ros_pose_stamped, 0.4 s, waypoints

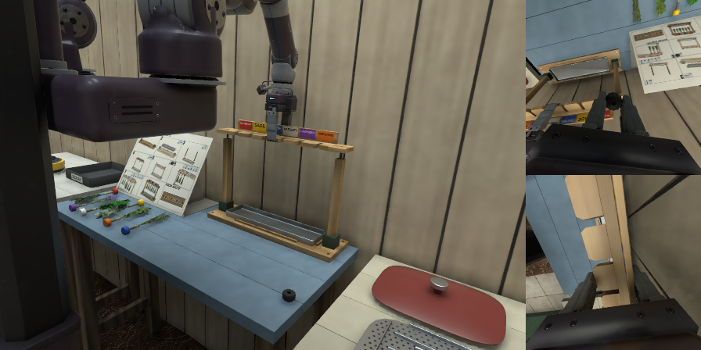R 537 -61 1134, -3 1 -100, 100 0 -3, 61. L 434 144 1213, 32 -4 -95, 37 93 8, 28. Base. Camera -296 -601 1277, 79 56 -26, 59 -81 5
right_pose: {position: {x: 0.5372, y: -0.0614, z: 1.1344}, orientation: {x: -0.708, y: -0.706, z: 0.008, w: 0.012}}
right_gripper: {position: 0.0611}
left_pose: {position: {x: 0.4343, y: 0.1435, z: 1.2127}, orientation: {x: 0.192, y: 0.968, z: 0.011, w: 0.163}}
left_gripper: {position: 0.0278}
base: {forward: 0.0000, left: 0.0000, turn_left: 0.000}

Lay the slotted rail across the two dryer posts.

right_pose: {position: {x: 0.5368, y: -0.0617, z: 1.1183}, orientation: {x: -0.708, y: -0.706, z: 0.008, w: 0.012}}
right_gripper: {position: 0.0524}
left_pose: {position: {x: 0.4344, y: 0.1434, z: 1.2128}, orientation: {x: 0.192, y: 0.968, z: 0.012, w: 0.163}}
left_gripper: {position: 0.0179}
base: {forward: 0.0002, left: -0.0003, turn_left: 0.000}
